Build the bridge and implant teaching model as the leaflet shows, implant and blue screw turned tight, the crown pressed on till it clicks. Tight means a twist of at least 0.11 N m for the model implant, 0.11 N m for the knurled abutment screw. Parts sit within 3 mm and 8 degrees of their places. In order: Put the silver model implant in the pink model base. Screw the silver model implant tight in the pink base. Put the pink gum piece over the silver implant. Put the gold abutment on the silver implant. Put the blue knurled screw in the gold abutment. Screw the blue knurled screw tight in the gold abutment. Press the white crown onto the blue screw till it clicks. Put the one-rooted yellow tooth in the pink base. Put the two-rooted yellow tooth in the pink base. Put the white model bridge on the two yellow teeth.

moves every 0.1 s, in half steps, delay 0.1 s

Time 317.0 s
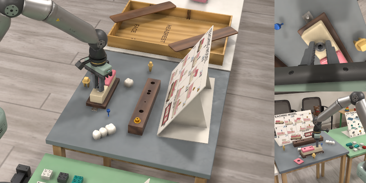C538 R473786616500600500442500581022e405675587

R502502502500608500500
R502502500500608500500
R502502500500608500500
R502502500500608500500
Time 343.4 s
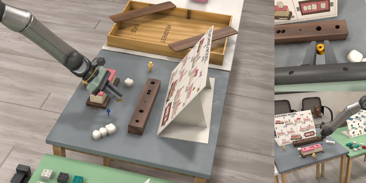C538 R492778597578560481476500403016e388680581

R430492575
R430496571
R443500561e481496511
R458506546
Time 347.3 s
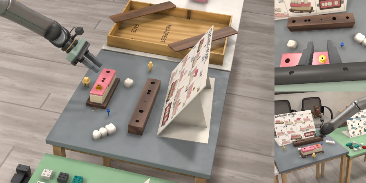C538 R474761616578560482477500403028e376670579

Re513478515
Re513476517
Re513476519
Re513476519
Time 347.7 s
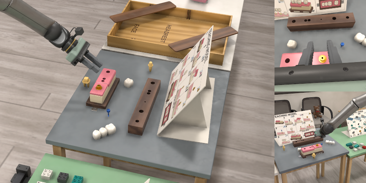C538 R474761616578560482477500403028e378665582

Re513476519
Re513478517
R500500500e511480515
Re509484510
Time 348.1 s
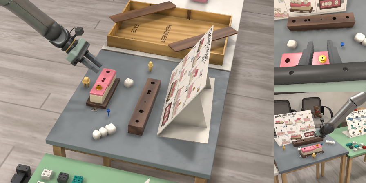C538 R474761616578560482477500403028e381660586

R500498500
Re502494504
hold
hold
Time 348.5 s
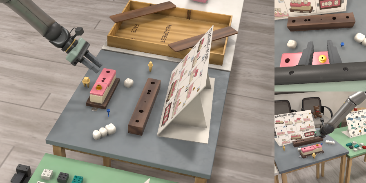C538 R474761616578560482477500403028e382659587

hold
hold
R505510488497496514500
R509522478495492526500
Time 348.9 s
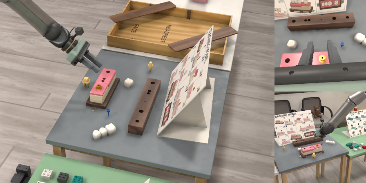C538 R475762615576563482479498402028e383659586

R511528473496488532500
R509530474496488534503
R511528473496488534500
R511530473498486534500
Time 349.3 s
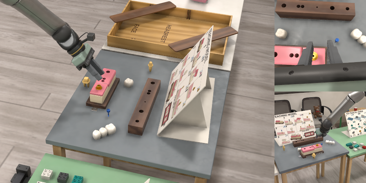C538 R477768609559579486488491401031e390659579

R511528473498484534500
R512528471498484532500
R511530473500484532500
R511530473502484534500
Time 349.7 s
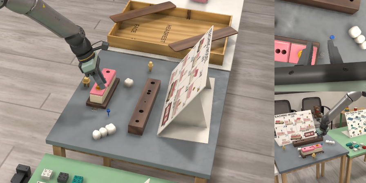C538 R479775603540591491502489401031e401663567

R511530473502484534500
R511530473502482532500
R511532473504482530500
R510534470504484530500
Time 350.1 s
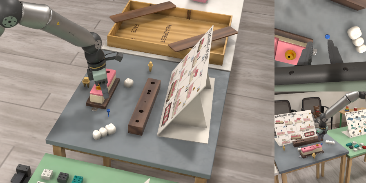C538 R482781597517599496517493402031e413671554

R509538474505484528500
R507538480505486524500
R505526488503492514500
R502512496
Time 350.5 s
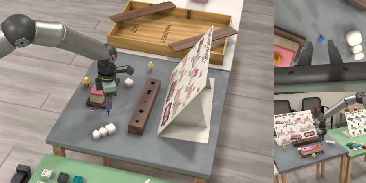C538 R484789592500600500527500404031e421682548

hold
R500502500
hold
hold
R500512500
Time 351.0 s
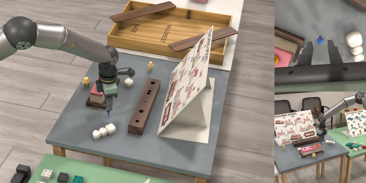C538 R484789592500600500527500404031e422682548

R498524500500502500500
R498528500
R500522500
R500514500
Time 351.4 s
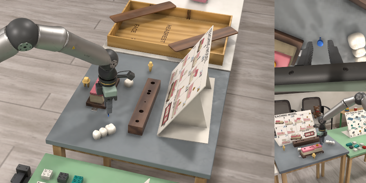C538 R483794592500600500526500403031e423684549

hold
hold
R500500500500500500469
hold
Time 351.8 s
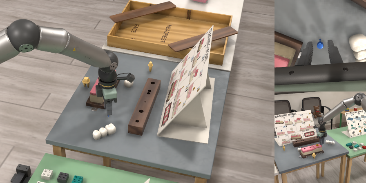C538 R483795592500600500526500403031e423685549

hold
hold
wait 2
R500480502
R500456504500498500500
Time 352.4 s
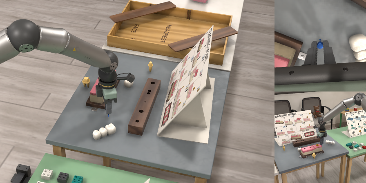C538 R483795592500600500526500403012e423684548

R493438516500492500500
R486430529500488500500
R478434547500480500500
R471444561500474500500
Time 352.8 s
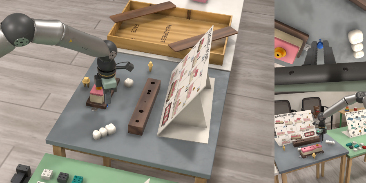C538 R481781597500600500533500405012e418677550

R468458570500472500500
R468470570500470500500
R473486559500474500500
R480498543500482500500
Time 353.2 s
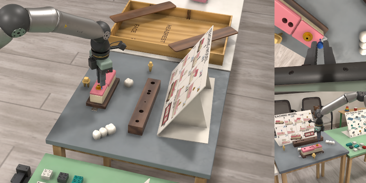C538 R475773612500600500553500415012e416675556

R489504523500490500500
R498506508
hold
hold
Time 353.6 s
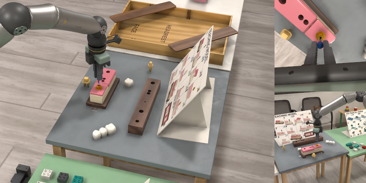C538 R473773616500600500558500418012e416675557

hold
R500506498
R500512498
R500514500
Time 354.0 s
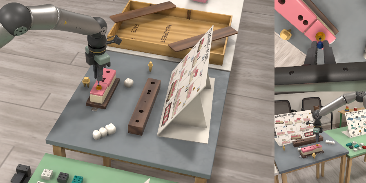C538 R473775616500600500558500418012e416676557

R500512500
R500514500
R500520500
R500522502
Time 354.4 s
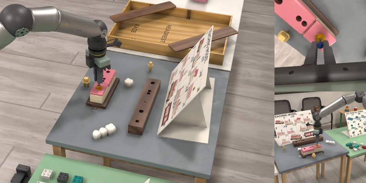C538 R473778616500600500558500418012e418677558

R500520500
R500514500
R500510500500508500500
R500506500500546500500e498498508
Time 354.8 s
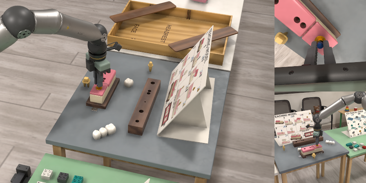C538 R473781616500600500556500417012e418679558

R500506500500586500500
R500506500500604500500
R500506502498610500500
R500506502498610500500
